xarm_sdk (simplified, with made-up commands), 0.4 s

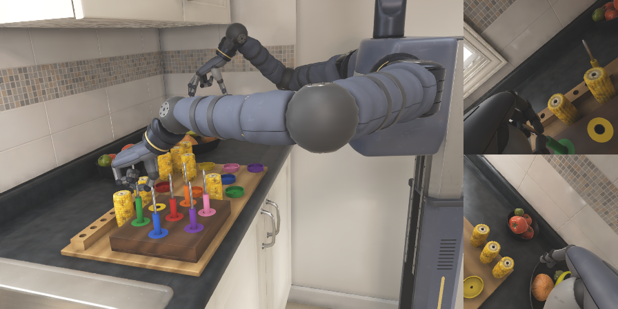R 544 -284 246, 0 0 -100, 100 0 0, 96, tips 15 -12 123, 23 106 124, 6 106 125, -10 40 66, -21 39 60. L 642 239 121, 14 -4 -99, -96 23 -14, 0, tips 17 -37 107, 19 -54 108, 6 -43 67, -10 -42 60, -21 -40 54. Base. Camera 353 971 437, 9 -95 -31, -100 -8 -6
right.set_servo_cartesian([544.1, -283.9, 246.3, -180.0, 0.0, 90.0])
right.set_gripper_position(850)
right.move_thumb(15.1, -12.3, 123.0)
right.move_index(23.2, 105.5, 124.3)
right.move_middle(5.9, 106.3, 125.3)
right.move_ring(-9.8, 40.1, 66.1)
right.move_little(-21.0, 38.9, 59.7)
left.set_servo_cartesian([642.3, 239.4, 120.9, -171.9, -0.4, -103.3])
left.set_gripper_position(0)
left.move_thumb(17.2, -36.8, 106.5)
left.move_index(18.8, -53.5, 108.3)
left.move_middle(6.3, -43.4, 67.3)
left.move_ring(-10.0, -41.5, 59.6)
left.move_little(-21.2, -40.1, 54.1)
base.move(0.0, 0.0, 0.0)

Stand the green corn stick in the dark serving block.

right.set_servo_cartesian([544.1, -283.7, 246.4, -180.1, 0.0, 90.0])
right.move_thumb(14.9, -12.0, 123.1)
right.move_index(23.1, 105.6, 124.2)
right.move_middle(6.0, 106.3, 125.3)
right.move_ring(-10.4, 39.8, 66.3)
right.move_little(-20.7, 38.9, 59.5)
left.set_servo_cartesian([644.2, 241.6, 108.2, -171.8, -0.4, -103.3])
left.move_thumb(17.4, -35.7, 106.5)
left.move_index(18.9, -54.5, 108.3)
left.move_middle(6.3, -43.6, 67.3)
left.move_ring(-9.9, -41.5, 58.8)
left.move_little(-20.7, -40.1, 54.3)
base.move(0.1, 0.0, 0.0)
